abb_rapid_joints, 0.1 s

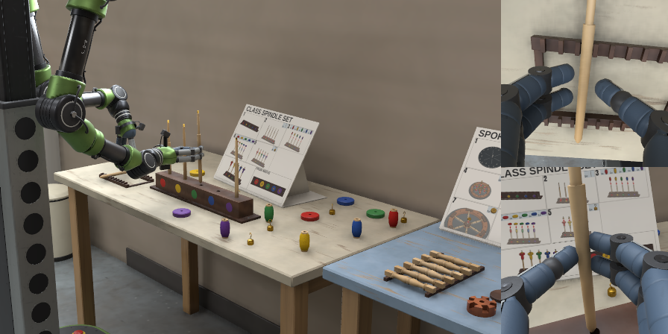R joints -6 -30 90 148 -34 -63, 436 -205 176, 96 -29 0, -29 -96 0, 7, tips 0 -13 145, 12 11 146, -12 11 147. L joints 11 3 83 39 -96 76, 464 226 65, 0 0 -100, -7 -100 0, 18, tips 0 18 146, 12 -17 147, -12 -17 146. Torso joints 741. Base. Camera -1058 -1914 740, 69 68 -26, 70 -71 0
T_ROB_R: MoveAbsJ [-6.0,-30.2,90.3,148.2,-34.2,-62.7], vmax, fine, tool0;
T_ROB_R: g_MoveTo 7.1;
T_ROB_R: Set_thumb [0.0,-13.0,145.0];
T_ROB_R: Set_index [11.5,11.3,146.4];
T_ROB_R: Set_middle [-11.5,11.2,146.7];
T_ROB_L: MoveAbsJ [11.0,2.9,83.0,38.6,-96.5,75.8], vmax, fine, tool0;
T_ROB_L: g_MoveTo 18.0;
T_ROB_L: Set_thumb [0.0,18.0,146.0];
T_ROB_L: Set_index [11.5,-17.3,147.1];
T_ROB_L: Set_middle [-11.5,-17.0,146.2];
Set_torso [741.0];
Set_base [0.0,0.0,0.0];

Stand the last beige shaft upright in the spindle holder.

T_ROB_R: MoveAbsJ [-4.1,-28.0,84.4,147.8,-38.1,-63.5], vmax, fine, tool0;
T_ROB_R: g_MoveTo 0.0;
T_ROB_R: Set_thumb [0.0,-4.7,141.9];
T_ROB_R: Set_index [11.5,5.2,144.7];
T_ROB_R: Set_middle [-11.5,4.8,144.4];
T_ROB_L: MoveAbsJ [11.2,2.8,77.9,38.3,-92.2,72.3], vmax, fine, tool0;
T_ROB_L: Set_thumb [0.0,17.9,146.0];
T_ROB_L: Set_index [11.5,-16.9,147.2];
T_ROB_L: Set_middle [-11.5,-17.1,146.2];
Set_base [0.0,0.1,0.0];
